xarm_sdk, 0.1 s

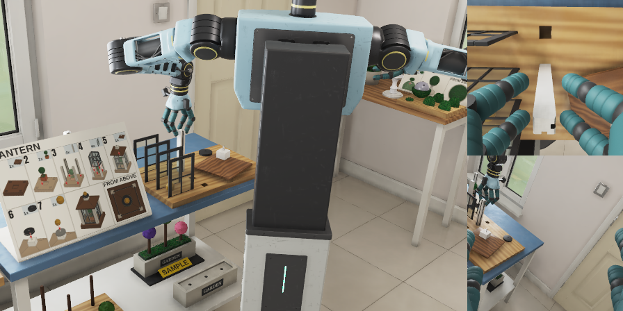R 491 -313 446, 30 95 -12, 88 -22 43, 112, tips 19 -66 131, 19 66 131, -19 66 131, -19 -66 131. L 446 352 174, 2 3 -100, 70 -72 0, 26, tips 19 21 131, 19 -21 131, -19 -21 131, -19 21 131. Base. Camera -1341 139 879, 91 1 -41, 3 -100 5
right.set_servo_cartesian([490.7, -313.3, 446.3, 106.2, -63.5, 147.8])
right.set_gripper_position(850)
right.move_thumb(18.6, -65.8, 131.2)
right.move_index(18.6, 65.7, 131.2)
right.move_middle(-18.6, 65.7, 131.2)
right.move_ring(-18.6, -65.7, 131.2)
left.set_servo_cartesian([446.4, 352.4, 173.9, -179.8, -1.9, 44.3])
left.set_gripper_position(198)
left.move_thumb(18.6, 21.3, 130.8)
left.move_index(18.6, -21.0, 131.1)
left.move_middle(-18.6, -21.4, 131.1)
left.move_ring(-18.6, 21.4, 131.1)
base.move(0.0, 0.0, 0.0)

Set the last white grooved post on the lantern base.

right.set_servo_cartesian([490.3, -313.5, 446.5, 106.1, -63.5, 147.9])
left.set_servo_cartesian([446.0, 353.0, 171.0, -179.9, -2.1, 44.4])
left.set_gripper_position(144)
left.move_thumb(18.6, 17.3, 130.8)
left.move_index(18.6, -16.0, 131.1)
left.move_middle(-18.6, -16.4, 131.1)
left.move_ring(-18.6, 16.4, 131.1)
base.move(0.0, -0.1, 0.0)
